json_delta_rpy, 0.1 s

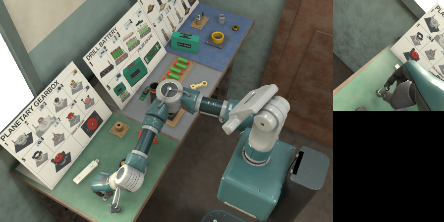R 493 229 59, 6 1 -100, 98 19 6, 0, tips 15 38 124, 17 58 125, 6 44 65, -10 41 57, -22 41 52. Base. Camera 39 548 1265, 29 -51 -81, -88 -47 -2

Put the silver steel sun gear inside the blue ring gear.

{"arm": {"position": {"x": -1.5, "y": -8.4, "z": 12.4}, "rotation": {"roll": -0.1, "pitch": 0.2, "yaw": -4.0}}}
